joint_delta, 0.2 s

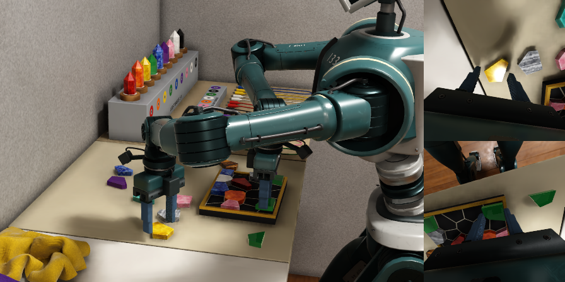R joints 83 6 -103 120 -103 82 113, 248 33 50, 0 0 -100, -5 100 0, 42. L joints 87 42 -105 102 -96 74 -144, 450 184 32, 0 0 -100, -42 -91 0, 60. Torso joints 391. Base. Camera 17 1420 715, 24 -91 -35, -96 -26 3

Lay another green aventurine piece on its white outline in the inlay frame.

R490499488494485493499494 L491497497495492492501500
